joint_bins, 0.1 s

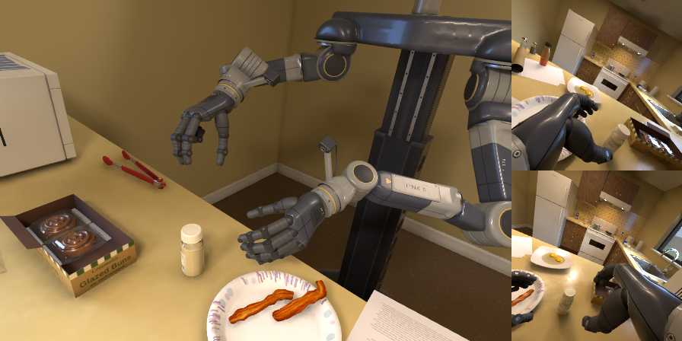R joints 49 78 -76 99 43 -60 62, 617 -167 1116, 33 25 -91, 94 -11 31, 67, tips 14 6 124, 24 88 125, 6 87 126, -10 40 66, -22 40 59. L joints 25 40 -74 89 -20 -44 131, 626 -27 1033, 56 -74 -38, -82 -57 -11, 76, tips 15 -1 125, 21 -93 125, 4 -92 125, -13 -93 122, -28 -94 108. Torso joints 634. Camera 964 262 1380, -68 -57 -46, -67 74 6

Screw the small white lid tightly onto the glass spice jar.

128 128 128 128 128 128 128 176 128 128 128 128 128 128 128 128 128 128 128 128 128 128 128 129 128 128 129 128 128 127 203 128 128 128 128 128 128 128 128 128 128 128 128 128 128 128 128
